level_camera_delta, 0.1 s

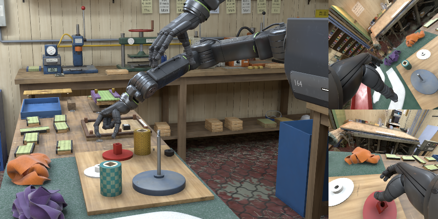R -186 370 1265, -14 88 -45, -96 0 29, 39, tips 13 14 104, 20 65 105, 5 65 105, -8 34 56, -18 33 50. L 20 108 981, 0 100 0, 95 0 32, 81, tips 13 10 103, 18 -89 104, 3 -90 105, -11 -90 102, -24 -88 86. Base. Camera 459, 0 22 97, 100 0 0

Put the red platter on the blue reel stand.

R508500502500478500501t500499500i500500500m500499500r500500500l500500500 L500500500 B500500500
